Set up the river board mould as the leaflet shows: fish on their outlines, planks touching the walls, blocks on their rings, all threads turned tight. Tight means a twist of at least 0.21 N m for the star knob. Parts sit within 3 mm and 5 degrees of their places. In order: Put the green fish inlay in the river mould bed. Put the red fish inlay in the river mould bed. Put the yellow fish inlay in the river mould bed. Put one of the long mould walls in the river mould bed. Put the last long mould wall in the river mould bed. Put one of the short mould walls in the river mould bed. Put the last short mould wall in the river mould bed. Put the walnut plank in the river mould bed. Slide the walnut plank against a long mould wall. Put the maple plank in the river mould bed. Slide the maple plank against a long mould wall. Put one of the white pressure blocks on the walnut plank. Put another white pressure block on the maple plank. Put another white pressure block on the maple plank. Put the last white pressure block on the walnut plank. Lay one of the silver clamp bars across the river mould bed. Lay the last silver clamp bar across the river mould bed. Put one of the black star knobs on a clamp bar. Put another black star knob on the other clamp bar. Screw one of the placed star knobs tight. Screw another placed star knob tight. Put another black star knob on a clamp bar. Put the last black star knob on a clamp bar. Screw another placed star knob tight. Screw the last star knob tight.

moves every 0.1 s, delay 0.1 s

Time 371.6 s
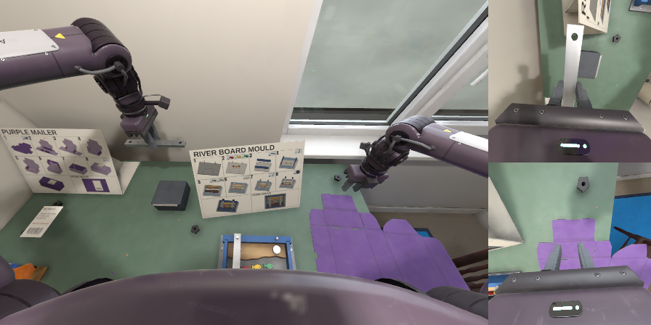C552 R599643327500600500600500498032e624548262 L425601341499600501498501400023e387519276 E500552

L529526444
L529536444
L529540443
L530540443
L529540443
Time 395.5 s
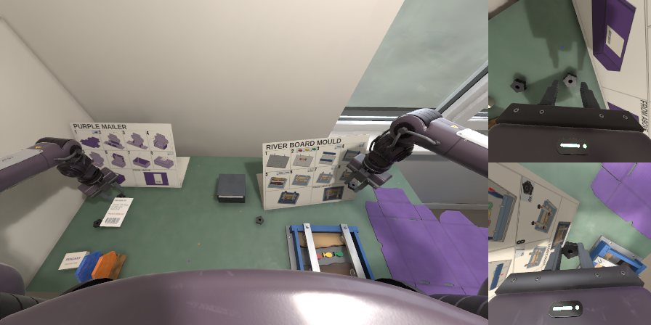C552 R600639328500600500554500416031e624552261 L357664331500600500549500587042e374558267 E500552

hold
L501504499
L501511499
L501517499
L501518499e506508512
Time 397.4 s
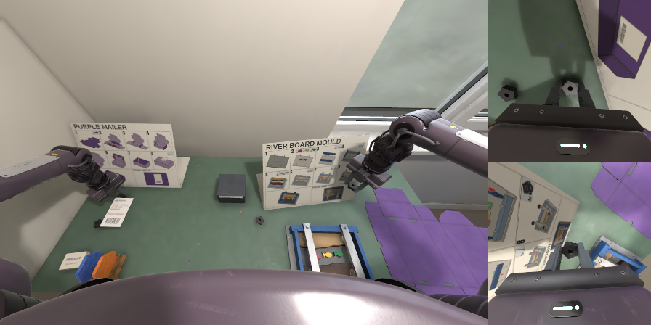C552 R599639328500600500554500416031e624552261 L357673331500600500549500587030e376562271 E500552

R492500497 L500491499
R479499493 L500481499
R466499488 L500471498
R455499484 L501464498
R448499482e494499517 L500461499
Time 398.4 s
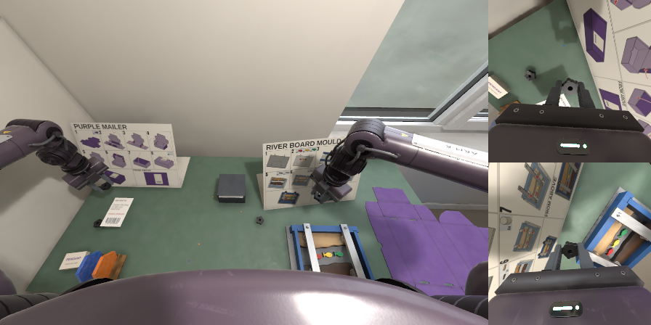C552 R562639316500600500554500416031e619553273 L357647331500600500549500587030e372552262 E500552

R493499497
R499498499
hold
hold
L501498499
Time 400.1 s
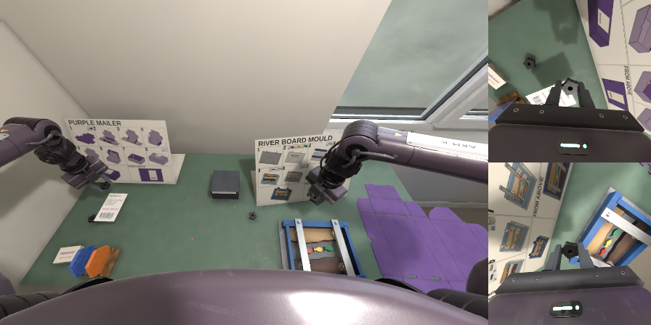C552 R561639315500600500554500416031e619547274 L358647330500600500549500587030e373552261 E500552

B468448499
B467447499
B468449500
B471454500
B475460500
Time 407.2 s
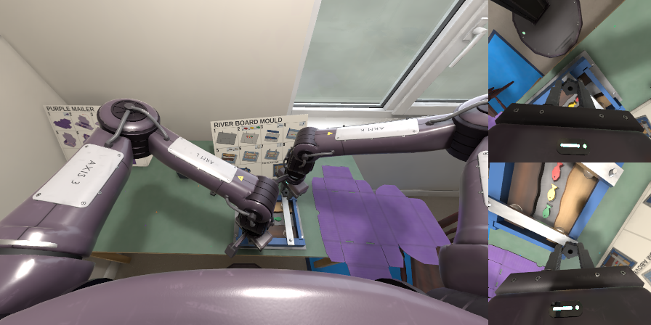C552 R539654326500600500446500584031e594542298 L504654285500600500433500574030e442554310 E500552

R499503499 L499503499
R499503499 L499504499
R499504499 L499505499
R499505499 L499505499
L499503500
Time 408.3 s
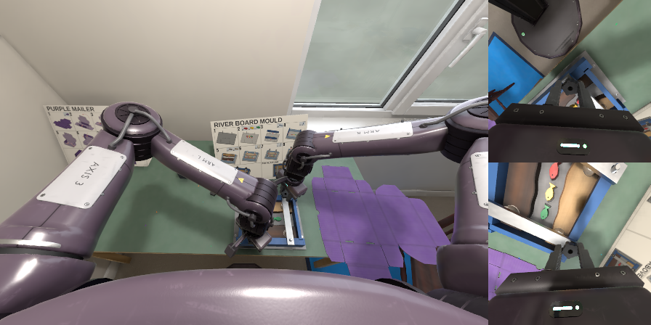C552 R539656327500600500459500591031e594545299 L504656285500600500444500583030e443554310 E500552

R498500499500553500500 L499501499500555500500
R498500499500555500500 L499501499500557500500
R498500499500555500500 L499501499500556500500e508482499
R499500499500556500500 L499501499500556500500
R499500500500556500500 L499501500500557500500
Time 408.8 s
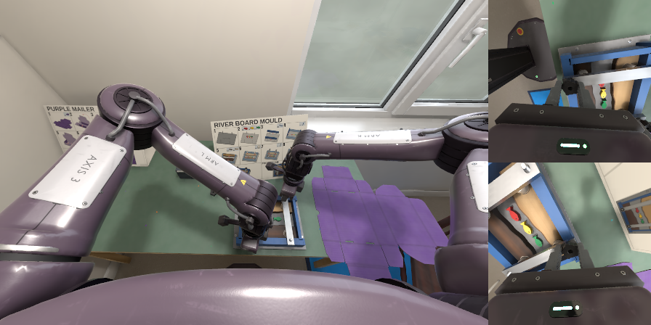C552 R539657327500600500557500582031e596552297 L503656285500600500544500590030e448545309 E500552

R499500500500555500500e501509499 L499501500500557500500e511481496
R499500500500555500500 L499501500500557500500
R499500500500555500500 L499501500500557500500
R499500500500555500500 L499501500500557500500e507490497
R500500500500555500500 L499501500500557500500e505493498
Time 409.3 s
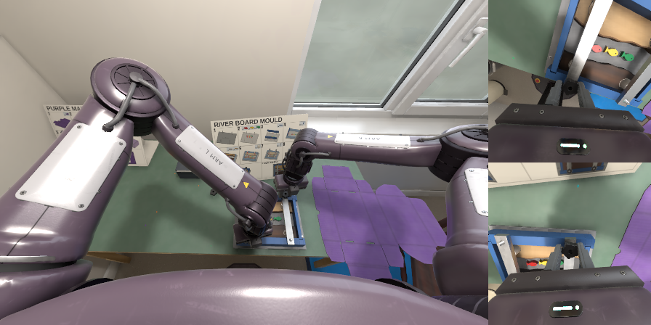C552 R539656327500600500600500492031e598557296 L503656285500600500600500504030e454536307 E500552

R500500500500555500500 L499501500500557500500e501499500
R500500499500555500500 L499501500500556500500e498500501
R500500499500555500500 L499501500500556500500e500501500
R500500499500555500500 L499501500500557500500e498501501
R500500499500555500500 L499500500500557500500e500499500
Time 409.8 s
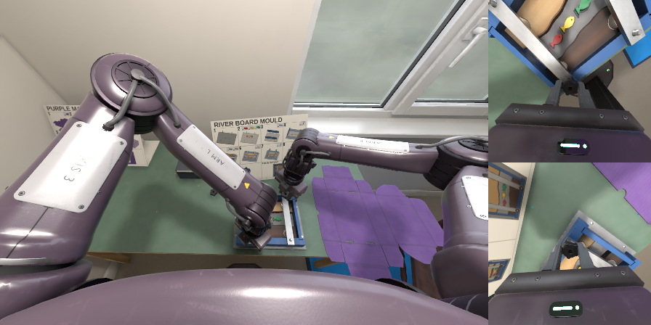C552 R539656327500600500544500410031e599562294 L503656285500600500552500414030e454535307 E500552

R500500499500555500500e500499500 L499500500500557500500e499501500
R500499498500555500500 L499500500500557500500e497503501
R500499498500554500500 L499500500500556500500e498501501
R500499498500555500500e499498501 L499500500500556500500e499501501
R500499498500555500500 L499500500500556500500e500499500
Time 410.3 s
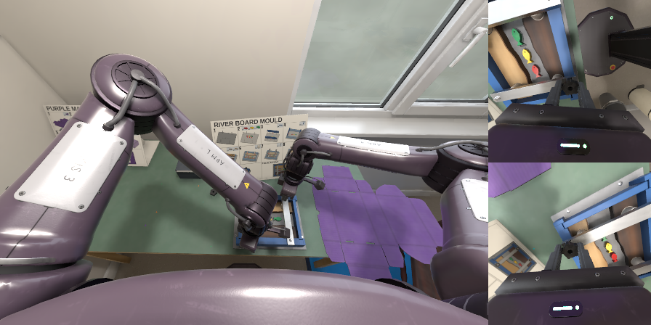C552 R539657327500600500444500417031e599562294 L503656285500600500449500414030e454535307 E500552

R500499498500554500500e500503500 L499500499500556500500e498501501
R500499498500554500500e499499501 L499500499500557500500
R499499498500555500500e498497502 L499500499500556500500
R499500498500551500500 L499500499500552500500
R499499498500532500500 L499500499500533500500
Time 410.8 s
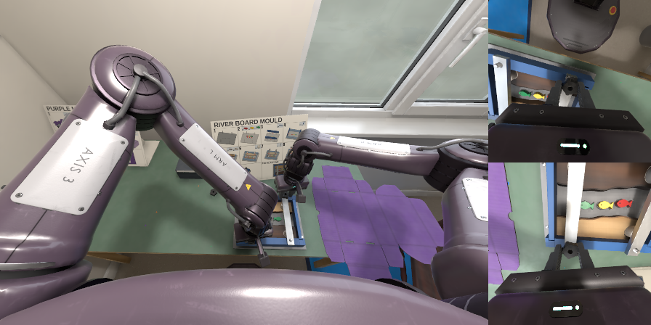C552 R539656327500600500400500504031e600563294 L504656285500600500400500501030e458531305 E500552

hold
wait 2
R499499498500500500510 L499500500500500500510
R499499498500500500509 L499500500500500500509
hold
hold
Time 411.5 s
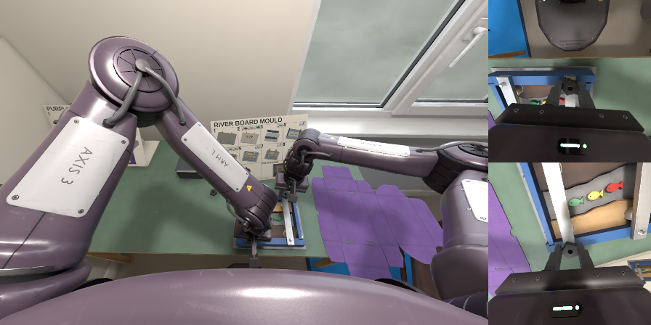C552 R539656326500600500401500514040e600563293 L504656285500600500401500511040e459530304 E500552

hold
hold
R499500500500487499500 L499500498500487500500
R499500500500464499500 L498500498500464500500
R498499500500448500500e497491504 L498499499500449500500
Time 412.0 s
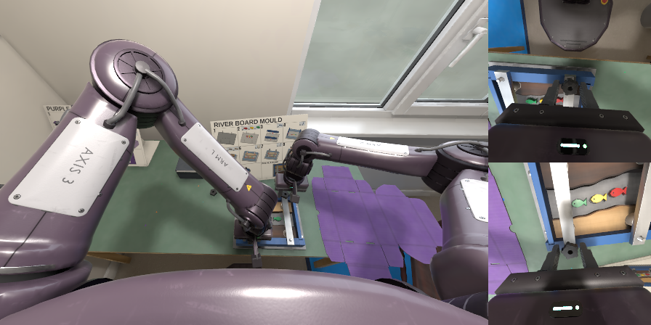C552 R539657327501600500401500489040e599563294 L503656285500600500401500486039e457532306 E500552

R498499500500443500500 L499499499500444500500
R499499499500443500500 L499500499501443500500
R499499498500443500500e498489503 L499500499501443500500
R499499499500443500500 L500499499500443500500
R499499500500443500500 L500499499500443500500
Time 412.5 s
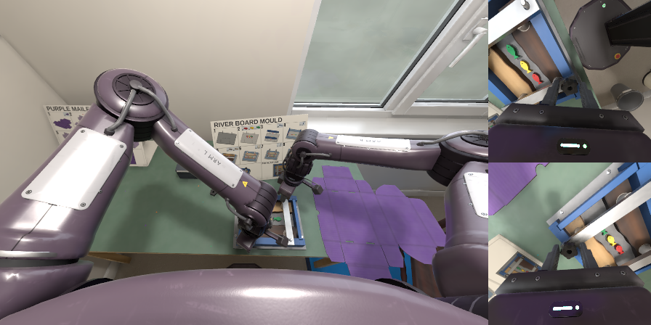C552 R539657327500600500463500407040e598557296 L503656285500600500466500406039e449543309 E500552

R500499499500443500500 L499500499500442500500
R500499499500443500500e494489505 L499500499500443500500
R499499499500443500500 L499500499501443500500
R499499499501443500500 L499500499501443500500
R499499499501443500500 L499499499500443500500
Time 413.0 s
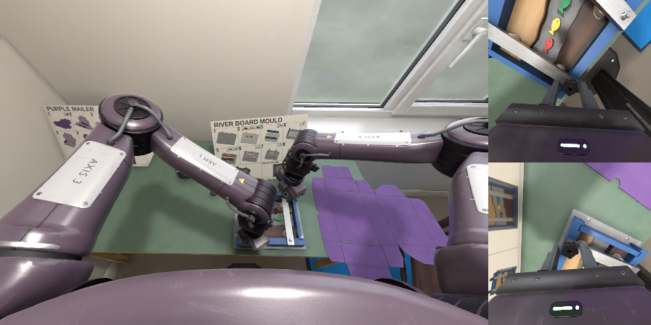C552 R539657327500600500565500424040e597552297 L503656285500600500567500426039e443553310 E500552

R499499499500442500500e493488505 L499499499500443500500e492514500
R499499499500442499500 L499500499500443500500
R499499499500443500500 L499500499500443500500e499505499
R499499499500444500500e498497501 L500500499500443500500e499501500
R500499499500443500500 L500499499500443500500e500499500
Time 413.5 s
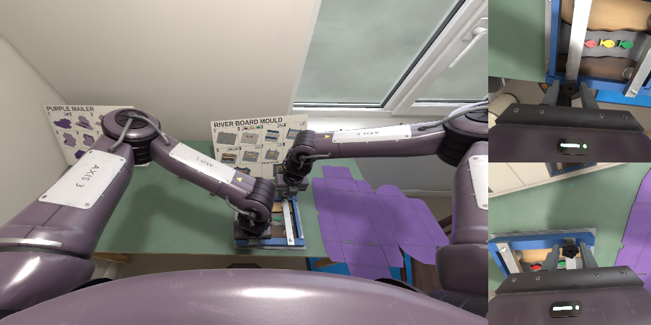C552 R539656327500600500597500523040e594546298 L504656285500600500597500525039e441558310 E500552

R500500498500443500500e499502501 L499499499500443500500e500499500
R499499500500443500500 L499499499500443500500e501501499
R499499499500443500500e499501501 L499500498500442500500e500501500
R499499499500442500500 L499500499500442500500e499501500
R500499499500442500500e500503500 L499499499500443500500e499499500
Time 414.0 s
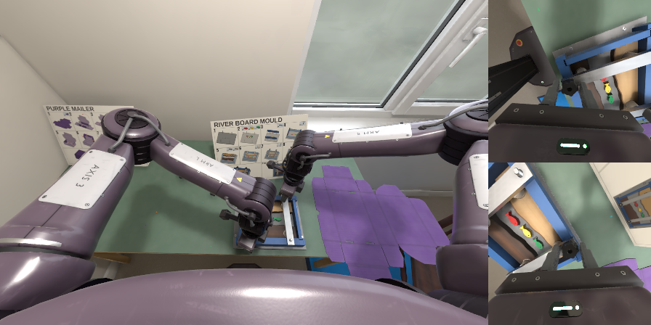C552 R539657326500600500525500597040e593545299 L503656285500600500523500597039e441558310 E500552

R499499500500443500500 L500499499500443500500e499501500
R499500499500443500500 L499500499500443500500e500499500
R498499500500443500500 L498500500500443500500
R499499499500456500478 L498499500500456500478e496507499
R499499499500479500500 L498499499500479500500
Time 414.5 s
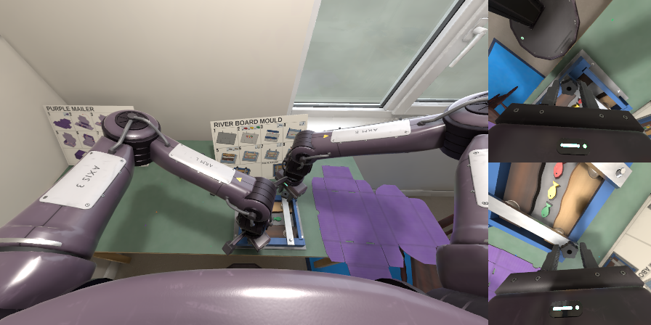C552 R539657327500600500431500572040e591542300 L503656285500600500429500571039e440560309 E500552

hold
L500500499
L499500500500500500500
hold
hold
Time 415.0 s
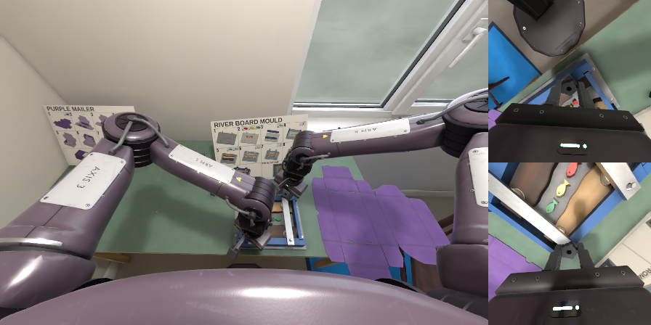C552 R539657327500600500428500569031e591542300 L503656285500600500426500567030e440560310 E500552

hold
R500499499500524500500 L499500500500524500500
R500499500500548500500 L499500500500549500500e505487501
R500499499500557500500 L500500500500558500500
R501499499500557500500 L500500500500558500500e508481501
R501499499500557499500 L500500500500557500500
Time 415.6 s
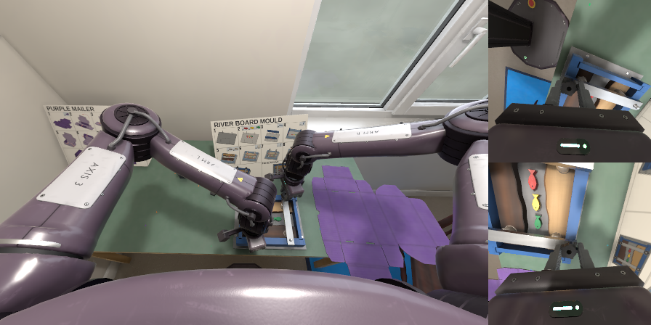C552 R539657327500600500498500600031e595547298 L504656285500600500496500600030e443553310 E500552

R501499499500557499500 L500500499501558500500
R500499498500557500500 L500500499501558500500e509483499
R500499498500557500500 L500500499500557500500
R500499498500557500500 L499500499500557500500e512481497
R500499498500557500500 L499500499500557500500
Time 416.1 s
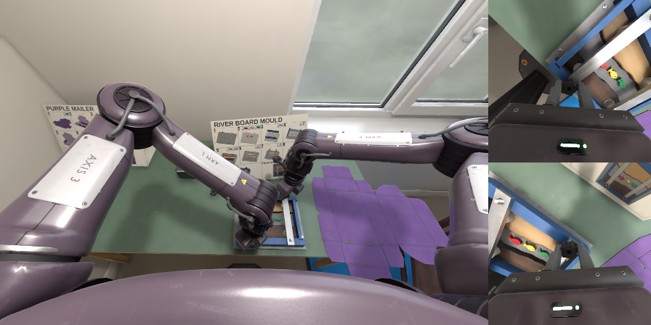C552 R539657327500600500588500548031e598554296 L504656285500600500587500550030e449544309 E500552

R500499497500558500500 L499500499500557500500
R500499497500557500500 L499500499500557499500e513482494
R499499497500557500500e500509499 L499500499500557500500
R499499497500557500500 L499500499500557500500e504493498
R499499497500557500500 L499500499500557499500e495505502
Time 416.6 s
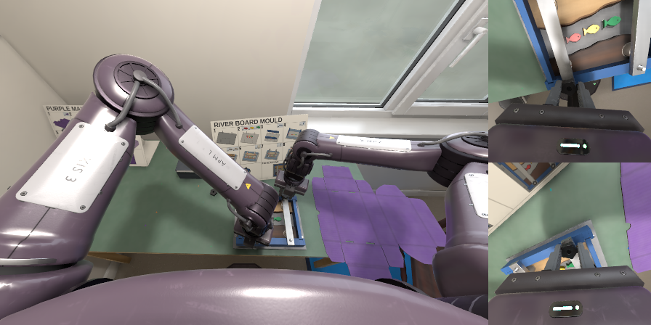C552 R539657327500600500583500444031e599559295 L504656285500600500584500446030e455535307 E500552

R498499498500557500500 L498500499500557499500e499501500
R498499498500557500500 L498500499500558500500e497501501
R498499498500557500500e499506500 L498500499500558500500e497501501
R498499498500557500500e498499502 L498500499500557499500e499500500
R498499498500557500500 L498500499500557500500e498500501
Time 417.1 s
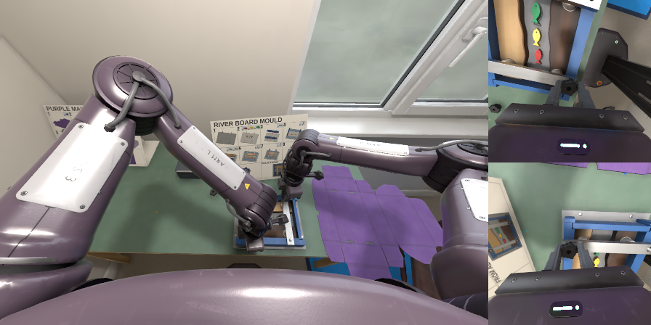C552 R539657326500600500489500401031e599562294 L503656284500600500491500400030e454535307 E500552

R498499499500557500500e498501501 L498500500500557500500e499499500
R498499499500557500500e498498502 L498500500500557500500e499501500
R498499499500557500500 L498500500500557500500e499500500
R498499500500557500500e499499501 L498500500500557500500e499500500
R499499500500557500500e499499501 L499500500500557500500
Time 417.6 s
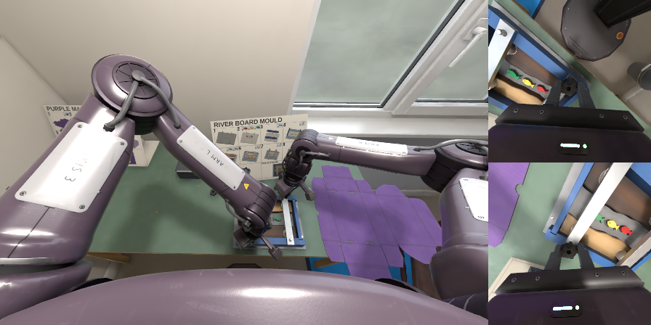C552 R539657327500600500407500463031e599562294 L503656285500600500408500461030e454535307 E500552

R499499500501553500500 L499500500500553500500
R499499500501534500500 L499500500500534500500
R499499500500512500500
hold
hold
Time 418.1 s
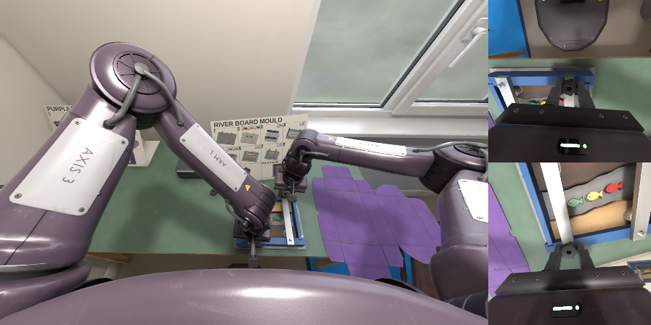C552 R539657327500600500401500514031e599564294 L503657285500600500401500511030e457531305 E500552

R499499499500500500510 L499500500500500500510
R499499499500500500509 L499500500500500500509
hold
hold
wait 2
R500499499500487500500 L500499498500488500500
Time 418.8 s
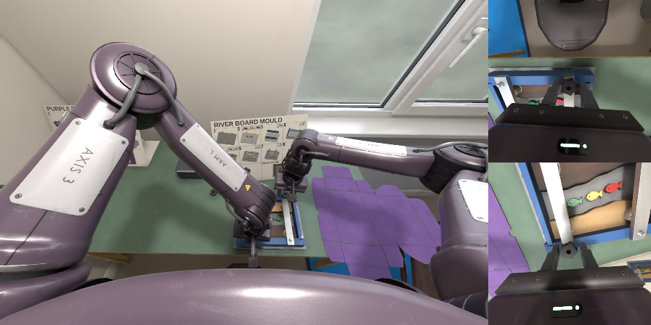C552 R539657327500600500401500514040e599564294 L503657285500600500401500511039e458531305 E500552

R501499499501465500500e499493502 L500499498500465500500
R500499499500450500500 L500499499500450500500
R499499499500446500500 L499500499500446500500
R499499499500445500500e497489504 L500500499500445500500
R499499499500445500500 L500500499501445500500
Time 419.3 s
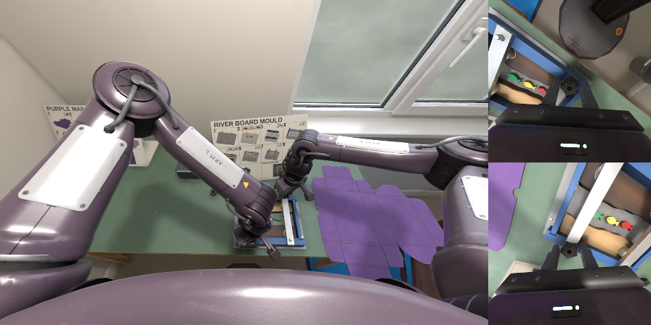C552 R539657327500600500426500433040e599559295 L503656285500600499427500431039e451540308 E500552

R499499499500445499500 L499499499501445500500
R500499499500445500500 L499499499500445500500
R500499499500445500500e497490503 L499500499500445500500
R500500499500446500500 L499500499500445500500
R499499499501445500500 L499499499500445500500
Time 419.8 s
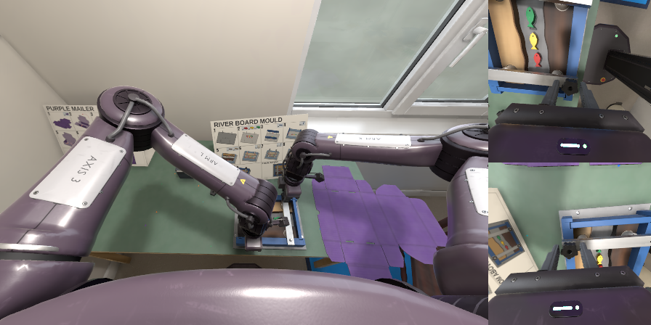C552 R539657327500600500520500402040e597554296 L503656285500600499523500403039e445550310 E500552

R499499499501445500500e495490504 L499500499501445500500
R499499499500445500500 L500500498501445500500
R499499499500445500500 L500500499500446500500
R499499499500445499500e493488505 L499500499500446500500e493512500
R499499499500445500500 L499499499500445500500e498502500
